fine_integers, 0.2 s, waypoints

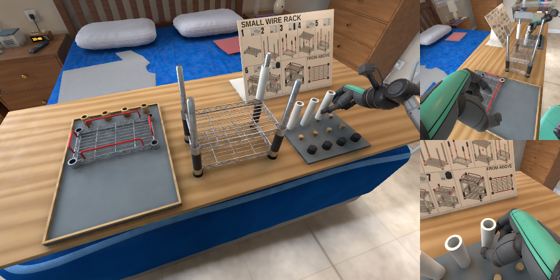R 720 -324 260, 17 53 -83, 96 -29 1, 10, tips 15 29 124, 15 65 125, 7 44 65, -10 41 58, -21 40 53. L 383 434 499, -20 -43 -88, -91 42 0, 27, tips 15 -17 124, 15 -76 125, 7 -44 74, -10 -40 66, -21 -40 59. Base. Head 6 39. Camera 145 8 682, 68 8 -73, 10 -100 -1
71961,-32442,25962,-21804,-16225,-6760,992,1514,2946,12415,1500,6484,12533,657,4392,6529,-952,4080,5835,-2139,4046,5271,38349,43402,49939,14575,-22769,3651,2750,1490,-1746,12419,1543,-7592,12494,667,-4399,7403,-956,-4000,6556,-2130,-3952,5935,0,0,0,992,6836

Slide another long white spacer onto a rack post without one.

69886,-32641,29521,-21721,-16310,-6732,0,1520,3534,12257,1642,5981,12391,657,4492,6429,-1053,4180,5735,-2112,4060,5240,38312,43407,49953,14576,-22773,3653,2761,1495,-1727,12419,1546,-7602,12494,668,-4400,7413,-958,-4006,6557,-2086,-3959,5876,5,-12,2,985,6834
